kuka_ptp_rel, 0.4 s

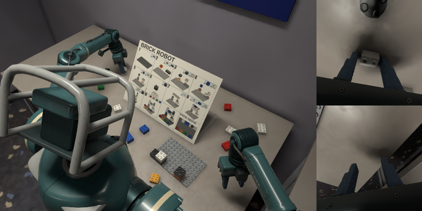R joints 96 69 -87 123 -81 107 9, 340 -306 83, -13 -14 -98, 72 -70 0, 46. L joints 99 46 -118 39 119 -76 121, 588 487 17, 10 -11 -99, 73 68 0, 45. Torso joints 261. Base. Camera -72 -341 856, 50 44 -74, 64 -76 -2

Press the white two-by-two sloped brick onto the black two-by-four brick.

L: PTP_REL {A1 -0.19, A2 -0.21, A3 0.12, A4 -0.38, A5 0.06, A6 -0.14, A7 -0.61}
L: GRIP(20.8)
